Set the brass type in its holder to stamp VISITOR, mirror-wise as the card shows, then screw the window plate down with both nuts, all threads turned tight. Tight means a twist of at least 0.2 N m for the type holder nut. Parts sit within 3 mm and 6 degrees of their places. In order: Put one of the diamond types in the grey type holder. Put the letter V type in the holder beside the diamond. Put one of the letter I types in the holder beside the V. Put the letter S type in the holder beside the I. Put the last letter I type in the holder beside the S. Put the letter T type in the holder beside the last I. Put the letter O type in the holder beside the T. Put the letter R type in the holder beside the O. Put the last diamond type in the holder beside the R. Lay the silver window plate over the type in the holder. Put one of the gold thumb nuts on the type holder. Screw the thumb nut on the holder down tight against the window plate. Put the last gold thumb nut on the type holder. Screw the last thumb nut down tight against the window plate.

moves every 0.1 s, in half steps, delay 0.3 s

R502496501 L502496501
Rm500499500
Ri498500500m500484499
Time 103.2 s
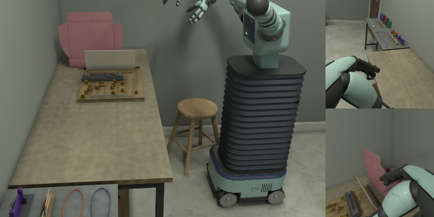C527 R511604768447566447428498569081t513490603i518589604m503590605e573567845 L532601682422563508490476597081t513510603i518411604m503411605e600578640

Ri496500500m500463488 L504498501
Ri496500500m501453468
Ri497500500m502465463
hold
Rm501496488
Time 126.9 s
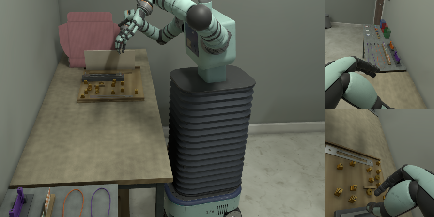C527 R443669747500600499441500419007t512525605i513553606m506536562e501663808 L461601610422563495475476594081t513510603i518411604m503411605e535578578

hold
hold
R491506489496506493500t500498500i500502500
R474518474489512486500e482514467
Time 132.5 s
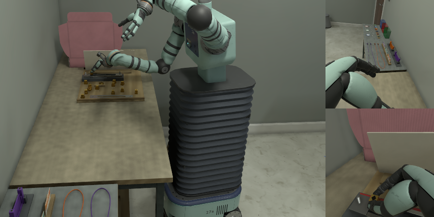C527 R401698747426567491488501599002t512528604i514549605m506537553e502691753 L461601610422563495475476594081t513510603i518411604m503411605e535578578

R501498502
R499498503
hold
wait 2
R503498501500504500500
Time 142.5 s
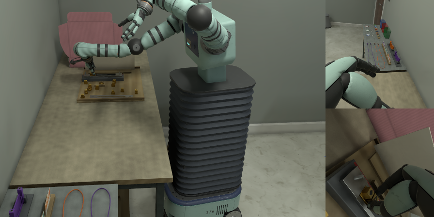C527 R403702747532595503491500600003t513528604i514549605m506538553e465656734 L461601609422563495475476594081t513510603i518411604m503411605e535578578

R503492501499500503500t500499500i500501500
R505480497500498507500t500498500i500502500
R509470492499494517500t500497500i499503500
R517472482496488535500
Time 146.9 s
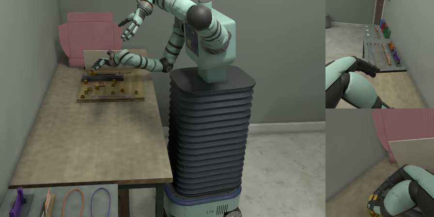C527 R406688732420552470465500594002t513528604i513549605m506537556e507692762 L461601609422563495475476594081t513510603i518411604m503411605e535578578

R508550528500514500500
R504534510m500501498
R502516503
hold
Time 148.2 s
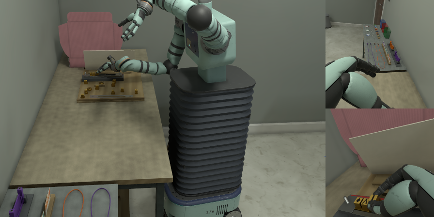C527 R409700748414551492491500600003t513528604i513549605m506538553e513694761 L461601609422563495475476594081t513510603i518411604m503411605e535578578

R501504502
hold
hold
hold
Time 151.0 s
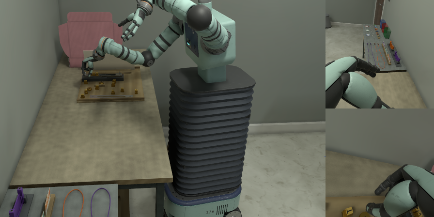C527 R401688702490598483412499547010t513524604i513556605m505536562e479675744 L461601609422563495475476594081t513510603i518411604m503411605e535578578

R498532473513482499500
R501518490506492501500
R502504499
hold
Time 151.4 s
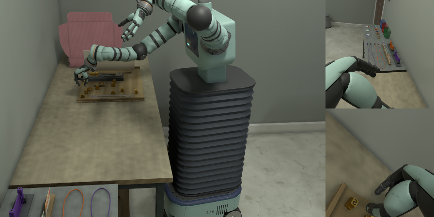C527 R398695686502599511401500513010t513524604i513556605m505537562e470663734 L461601609422563495475476594081t513510603i518411604m503411605e535578578

R501498502500500500500
hold
hold
R502510503
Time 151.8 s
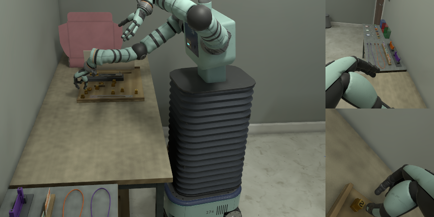C527 R398697684501599514400500509010t513524604i513556605m505537562e470663733 L461601609422563495475476594081t513510603i518411604m503411605e535578578

R503522505
R503532505
R503536505t500502500i500497500
R501528506t500504500i500495500
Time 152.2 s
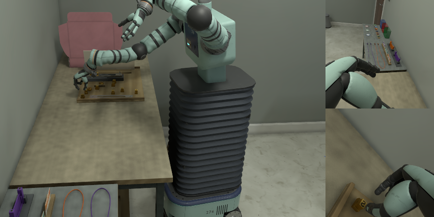C527 R398699684501599514400500509010t513524604i513556605m505537562e470663733 L461601609422563496475476594081t513510603i518411604m503411605e535578578

R502516503
R502508503t500503500i501495500
Rt500503500i501495500
Rt500499500
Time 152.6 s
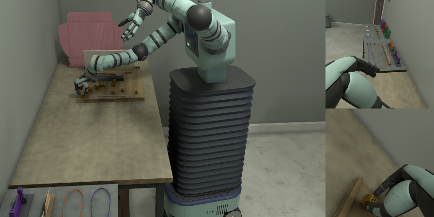C527 R398706685501599514400500509006t513526604i513552605m505537562e471664733 L461601609422563495475476594081t513510603i518411604m503411605e535578578

Rt500503499i500497499
R503494501500498500500t501508498i501493497m500500498
R503476501500496500500t501512497i501491496m500500497
R502454503500490500500t501511497
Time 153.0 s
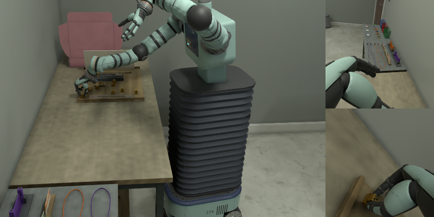C527 R398707685501599514400500509004t513526605i514549606m505537562e471664733 L461601609422563496475476594081t513510603i518411604m503411605e535578578

R503426505500474500500t501511497i502490497m500500497e486490530
R506406506500454500500e480486548
R508426509500434500500m500500497
R506460510499420498500
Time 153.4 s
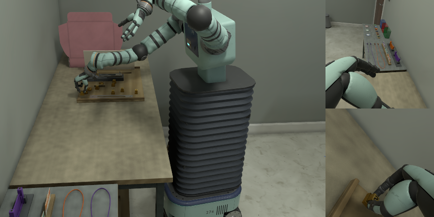C527 R398701685500599514400500502002t513528604i513549605m505537559e471664734 L461601609422563496475476594081t513510603i518411604m503411605e535578578

R505484511499416498500
R505500511500414500500i501489496m500500498
R505512509500412500500
R504522507497414499500
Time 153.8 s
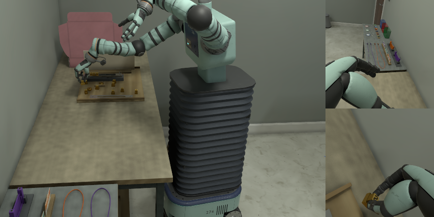C527 R399688686493599513412500452002t513528604i514549606m506537556e467663747 L461601609422563496475476594081t513510603i518411604m503411605e535578578

R503534505497414499500m500500498
R501542506500414500500
R500548504500414500500
R501550502498420501500
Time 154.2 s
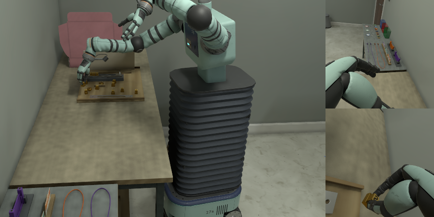C527 R400692688487599506460500408002t513528604i513549605m506537555e466660756 L461601609422563495475476594081t513510603i518411604m503411605e535578578

R503542501498444501500
R506530501500470500500
R506516501501488502500
R504504502501496502500
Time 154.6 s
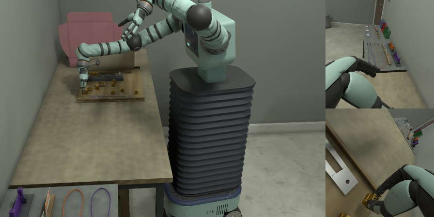C527 R399704688486599496520499402002t513528604i513549605m506537553e463655747 L461601609422563495475476594081t513510603i518411604m503411605e535578578

hold
hold
hold
hold
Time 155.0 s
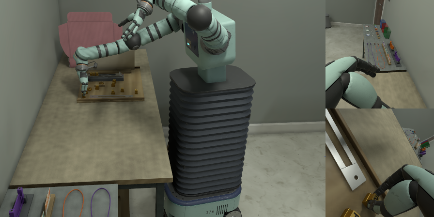C527 R400707688486599495529499404002t513528604i513549605m506537553e461651740 L461601609422563495475476594081t513510603i518411604m503411605e535578578

Rt501508497i501492497
R504496502t500503499i500497499
R504494502t500499500i500501500
R504490502500502500500t500499500i500501500
R504482502500510500500t500498500i500502500
R507474503500522500500t500498500i500502500
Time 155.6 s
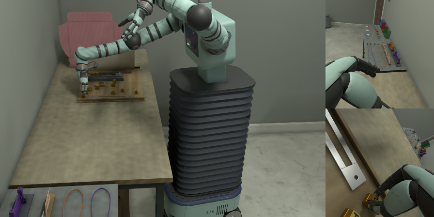C527 R399707688486599496529500404003t513528604i513550605m506537553e461651740 L461601609422563495475476594081t513510603i518411604m503411605e535578578

R510478505500548500500t500496500i500504500
R512484504500572500500t500498500m500499503
R514488503497582499500m500499506
R514490503496584498500m500500507e527536533
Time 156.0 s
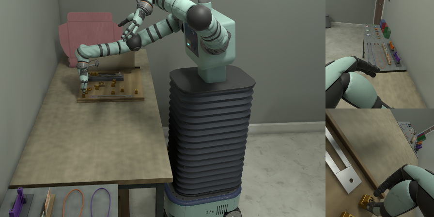C527 R400704688486599498515500401007t513525604i513552606m506537553e462654745 L461601609422563496475476594081t513510603i518411604m503411605e535578578

R513490502497584495500e522530510
R511490503495584491500m500501503e518526496
R509490504490584492500
R509490504488584491500m500500502
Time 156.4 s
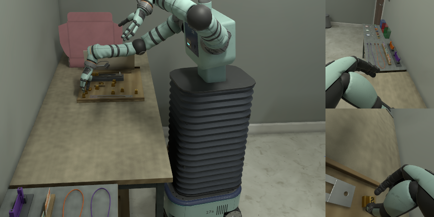C527 R403702689489599506455500411009t513523604i513555606m506536559e468664758 L461601610422563495475476594081t513510603i518411604m503411605e535578578

R510490505485584491500
R511490507481582493500
R511492507481582495500
R513492506478582499500
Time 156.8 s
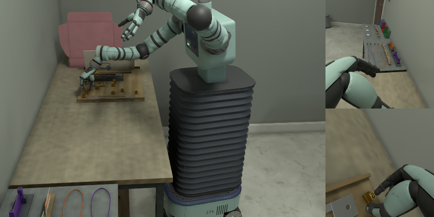C527 R405700690498600502410499456010t513523604i513555606m506537562e473670756 L461601609422563495475476594081t513510603i518411604m503411605e535578578

R514492508472580503500e529522468
R514492508468576508500e520516487
R516494507463572516500e515514505
R516496507461570524500e516514511
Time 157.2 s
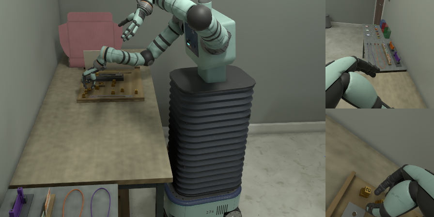C527 R407699690497599485401499517010t513523604i513555606m506537562e480677747 L461601609422563495475476594081t513510603i518411604m503411605e535578578

R516496507459566532500e526520505
R517496504460564539500e540526489
R517498501465560545500e551530468
R516498499469556549500e549524461
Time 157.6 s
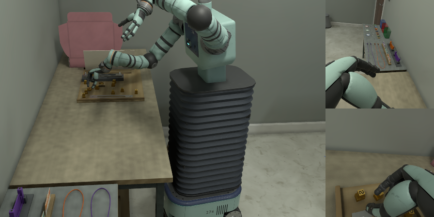C527 R409697691469589466425499566010t513523604i513555606m506537562e484681747 L461601609422563495475476594081t513510603i518411604m503411605e535578578

R513498499479546541500
R507498500487532529500e533508458
R504498502493516516500
hold
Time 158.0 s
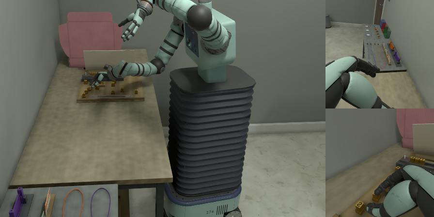C527 R411697692428562469461500592010t513523604i513555606m506537562e495687742 L461601609422563495475476594081t513510603i518411604m503411605e535578578

R502498503
hold
hold
hold
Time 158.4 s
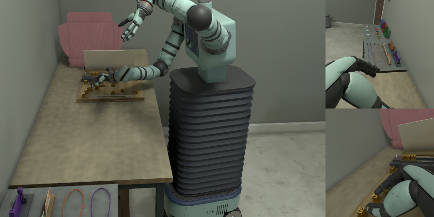C527 R411696692419553475471501596010t513523604i513555606m506537562e499688736 L461601609422563496475476594081t513510603i518411604m503411605e535578578

R494504499e501498490
R489510497500502500500e500494481
R481518495501504502500e496490474
R472526494501504502500e494488468
R472528494500502500500e494488468
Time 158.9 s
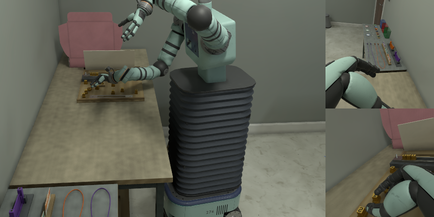C527 R411697692419553475471501596010t513523604i513555606m506537562e500688736 L461601609422563495475476594081t513510603i518411604m503411605e535578578

R477524493e494486471
R481518495e494486475
R485516498t500502500i500497500e494488478
R490512499t500505500i500494500e494492483
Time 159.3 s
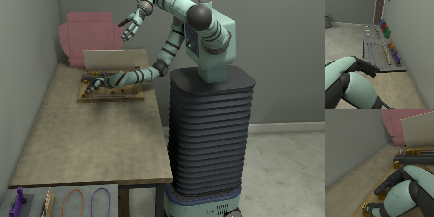C527 R405703690418553477473500596010t513523604i513555606m506537562e499686729 L461601609422563495475476594081t513510603i518411604m503411605e535578578

R494506499e494494487
R496502500t500504500i501494500
R499498503t499500500i500498499
Rt500504499i501494498m500500499
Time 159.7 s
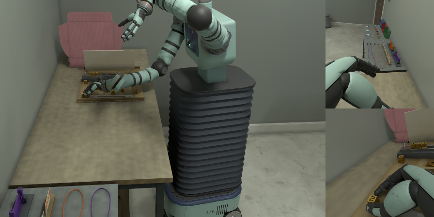C527 R401707689418553477473500596007t513525604i513553606m506537562e498683725 L461601609422563496475476594081t513510603i518411604m503411605e535578578

Rt500508497i501491496m500500497
Rt501511496i502489496
Rm500500497
Rm500500497
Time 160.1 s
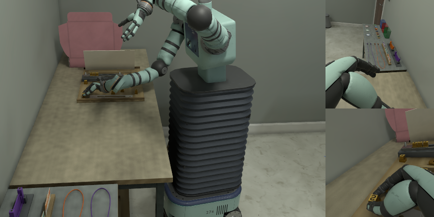C527 R400708688418553477473500596004t513527605i513549605m506537562e498683724 L461601609422563496475476594081t513510603i518411604m503411605e535578578

R502494503
Rm500500497
hold
hold
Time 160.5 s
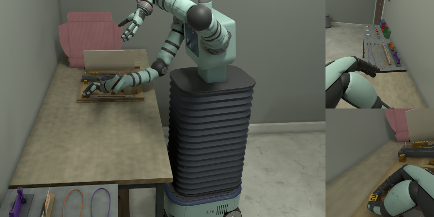C527 R400708688418553477473500596002t513528604i514548605m506537559e498683724 L461601609422563496475476594081t513510603i518411604m503411605e535578578

R501482506500502500500t502510497m500500498e493500504
R503462512e491502515
R507434531500502500500e489508532
R512414549500504500500m500501498e489512547
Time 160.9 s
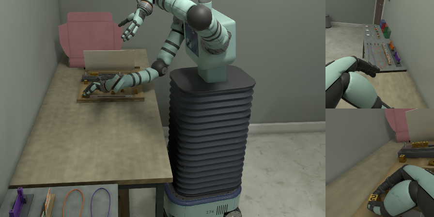C527 R400707689418553477473500596002t513528604i514549605m506537556e498683724 L461601609422563496475476594081t513510603i518411604m503411605e535578578

R518424574500504500500e501518551
R520446593500506500500e517522553
R520470605500508500500e524522558
R522488611500508500500e530524564
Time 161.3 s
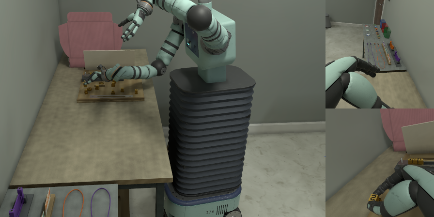C527 R402693697418553479475500597003t513528604i514548605m506538553e497685731 L461601609422563496475476594081t513510603i518411604m503411605e535578578

R524496615501508502500e534522566
R525500612501510502500e534518566
R522502608500510500500e532512563
R521510602500508500500e533508562
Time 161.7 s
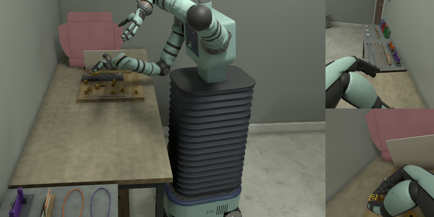C527 R407688720417553483480500598003t513528604i514549605m506538553e502691744 L461601609422563496475476594081t513510603i518411604m503411605e535578578

R519530580500506500500e537506548
R513548555e534506533
R507544531501504502500
R505528511
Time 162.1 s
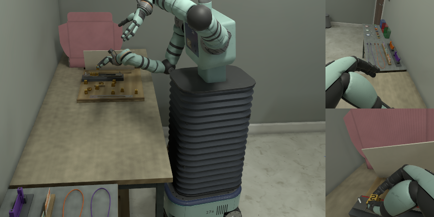C527 R412690743416553488486500599003t513528604i514549605m506538553e510694759 L461601609422563496475476594081t513510603i518411604m503411605e535578578

R502512503
hold
hold
hold
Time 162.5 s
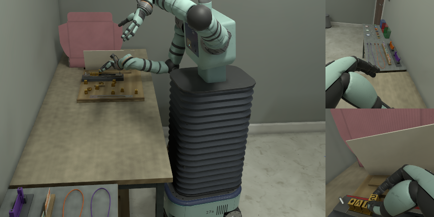C527 R413699749416553490488500599003t513528604i514549605m506538553e516695764 L461601609422563495475476594081t513510603i518411604m503411605e535578578

R502496499
hold
R502498496
hold
R502496499
hold
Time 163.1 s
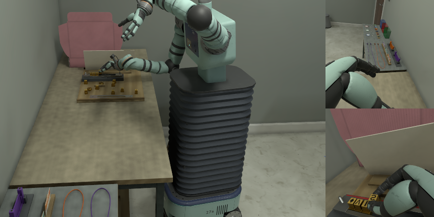C527 R413699749416553490488500599003t513528604i514549605m506538553e516695764 L461601609422563495475476594081t513510603i518411604m503411605e535578578

hold
Rt503511497i501491497
R502500499499504498500
R503504498499508498500
R502504499
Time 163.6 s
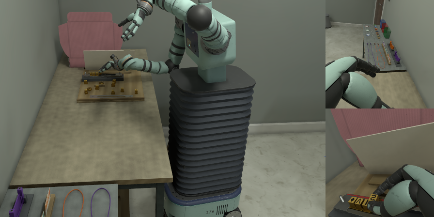C527 R413699749416553490488500599003t513528604i514549605m506538553e516695764 L461601609422563495475476594081t513510603i518411604m503411605e535578578

R501506502
R501506502
R500506500t500510497i502489496
R498504501
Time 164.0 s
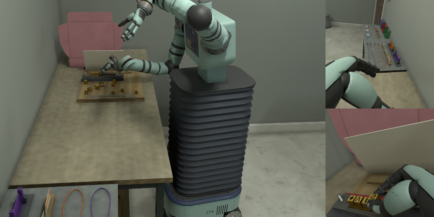C527 R413700748416553492491500600003t515528604i513549605m506538553e515695761 L461601609422563495475476594081t513510603i518411604m503411605e535578578

R500504500
R500504500
R499504498499500498500t498509497
hold
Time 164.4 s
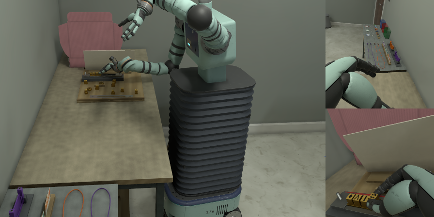C527 R413702748416553493491500600002t516529604i513549605m506538553e516695761 L462601610422563495475476594081t513510603i518411604m503411605e535578578

R500498500500500500500t496508497
hold
hold
hold
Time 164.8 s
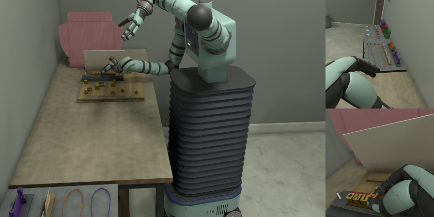C527 R413702748416553492491501600002t517530604i513550606m506538553e515695761 L461601609422563495475476594081t513510603i518411604m503411605e534578578

hold
hold
R502496499
R503492501
R503490501
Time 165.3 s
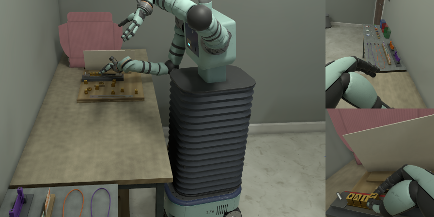C527 R412702748416553492492501600002t516529604i513550606m506538553e515695761 L461601609422563495475476594081t513510603i518411604m503411605e534578578

R504488502
hold
hold
hold
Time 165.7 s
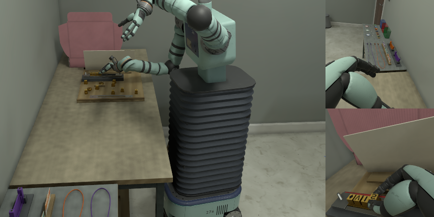C527 R413701748416554492491501600002t513529604i513550605m506538553e516695761 L461601609422563495475476594081t513510603i518411604m503411605e535578578

hold
hold
hold
R504498502
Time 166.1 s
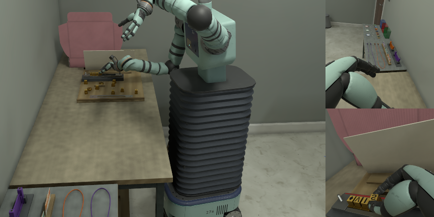C527 R413700748416553492491501600002t512529603i514549605m506538553e516695761 L461601609422563495475476594081t513510603i518411604m503411605e535578578

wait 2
R501496502
hold
R500496500500502500500
R499496498501510502500t502509498
R500496496502518503500
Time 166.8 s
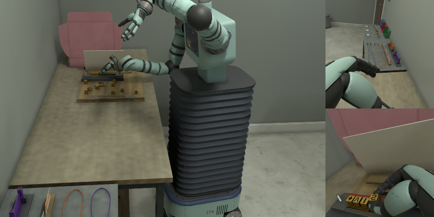C527 R413700749416553492491501600002t512529603i514549605m506538553e516695761 L461601609422563495475476594081t513510603i518411604m503411605e535578578

R500494496502514503500
R502496499
hold
hold
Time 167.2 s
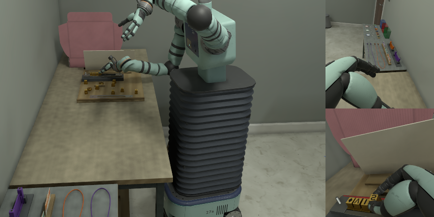C527 R413700748415553499499500600003t512528604i514549605m506538553e515695757 L461601610422563495475476594081t513510603i518411604m503411605e535578578

hold
R503496501497496499500
R506498501496492498500
R504500502
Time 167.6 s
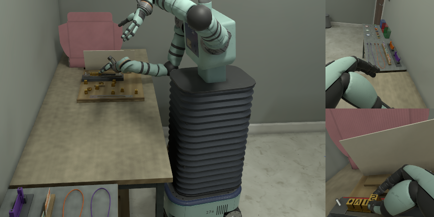C527 R413700748415552501501499600003t512528604i514549605m506538553e514695755 L461601609422563495475476594081t513510603i518411604m503411605e535578578

R501504502
R500504500
R498504501
R498504501500498500500t503510497
